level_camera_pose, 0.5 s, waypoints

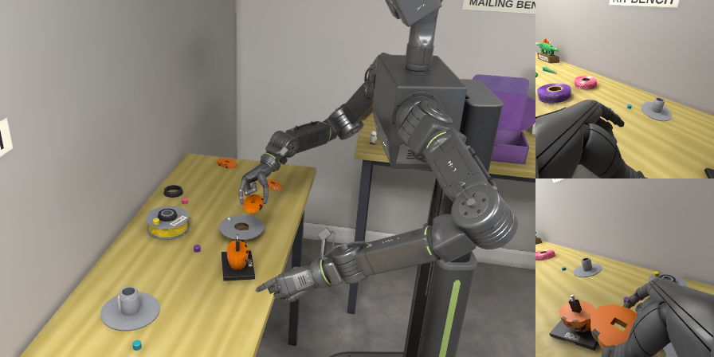R -26 861 1517, 4 75 -66, -100 0 -5, 36, tips 13 7 104, 13 72 106, 5 38 53, -8 36 47, -18 35 43. L 32 840 1098, -43 64 63, 82 0 57, 50, tips 13 3 105, 13 -82 105, 5 -37 62, -8 -34 55, -18 -32 50. Base. Camera 1000, 1 46 89, 100 -2 0
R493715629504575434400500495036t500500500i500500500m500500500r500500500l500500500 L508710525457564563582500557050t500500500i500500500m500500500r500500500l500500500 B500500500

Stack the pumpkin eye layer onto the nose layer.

R494715629504575434400500495021t501510500i501489500r500500501 B538498642
